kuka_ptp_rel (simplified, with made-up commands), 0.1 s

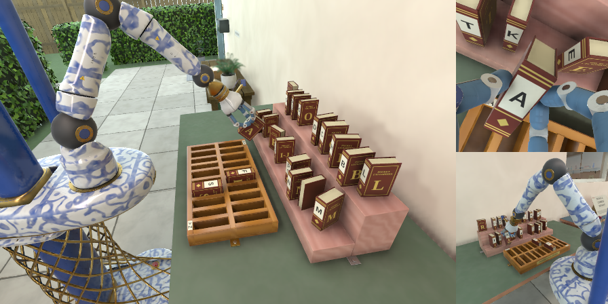R joints -48 29 -31 113 17 4 101, 606 174 1016, 64 5 -77, -2 -100 -8, 23, tips 0 -28 147, 7 13 142, -8 13 141. Torso joints 579. Base. Camera 430 -666 1430, 8 83 -55, 99 -14 -7

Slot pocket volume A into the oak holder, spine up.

PTP_REL {A1 2.71, A2 0.81, A3 1.62, A4 -4.63, A5 0.78, A6 10.55, A7 -0.81}
GRIP(7.5)
